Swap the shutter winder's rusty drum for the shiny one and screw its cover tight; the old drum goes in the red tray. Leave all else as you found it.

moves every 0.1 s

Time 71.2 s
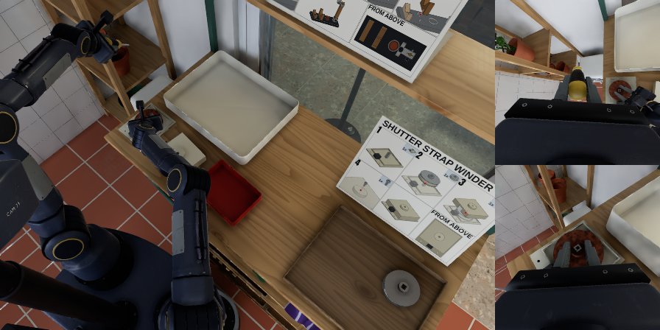C562 R405780452480560577597500526028e461713350 L397700463506571570561553441028e375641347

hold
hold
R500499498500500500500
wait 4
R501495498
R501490498
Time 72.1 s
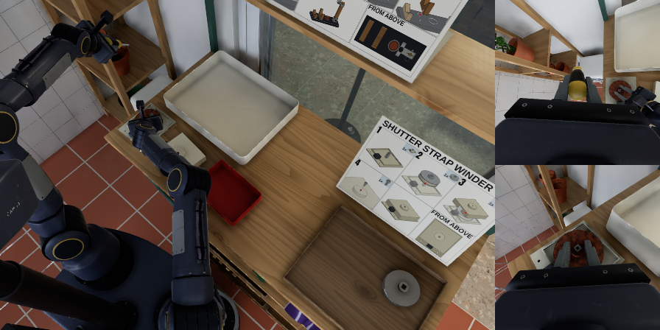C562 R406779452480560577597500526027e461713350 L397700463506571570561553441028e375641347

R501479499
R500471498
R501465497
R504466494
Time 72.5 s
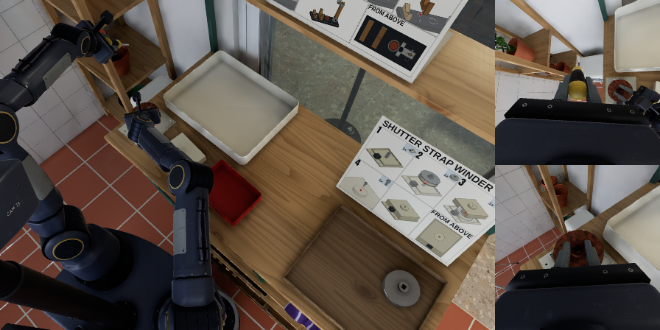C562 R406768452480560577597500526027e464706349 L397700463507571570561553441028e375641347

R514473487500502500500
R525482476500504500500
R537490466500505500500
R544496459500506500500
